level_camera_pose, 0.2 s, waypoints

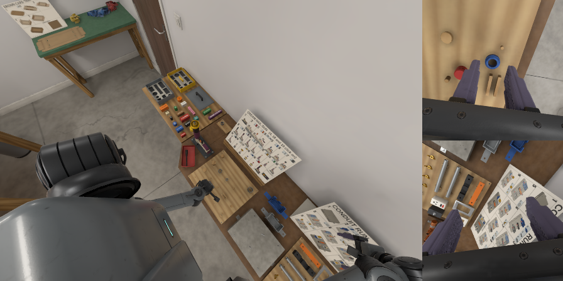R 514 664 -170, 0 100 0, 20 0 98, 94. L -31 1004 75, 0 100 0, -79 0 -61, 38. Base. Camera 1053, 0 91 40, 100 0 0
R628666207500600500520500598094 L492751269500600500421500439038 B500500500

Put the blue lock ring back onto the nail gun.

L492756269
